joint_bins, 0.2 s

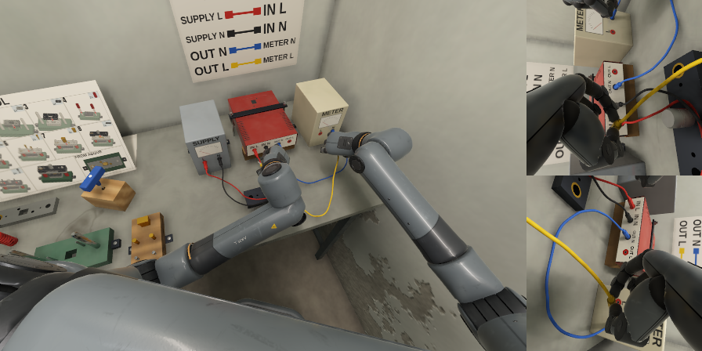R joints 22 34 -32 105 38 -53 -55, 638 -120 104, 65 -15 -75, 13 99 -8, 0, tips 16 34 108, 25 55 110, 6 45 64, -14 43 56. L joints 9 13 -47 110 -36 -83 14, 516 94 111, 30 58 -76, -92 38 -7, 0, tips 16 -35 108, 25 -56 109, 6 -45 63, -14 -43 57. Torso joints 740. Base. Head 12 55. Camera 121 15 634, 56 12 -82, 21 -98 0

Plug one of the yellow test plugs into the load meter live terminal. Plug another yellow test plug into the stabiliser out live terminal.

139 135 124 114 168 145 85 0 128 128 128 128 128 128 128 128 128 128 128 128 144 129 131 115 150 141 107 0 128 128 128 128 128 128 128 128 128 128 128 128 128 128 128 128 128 128
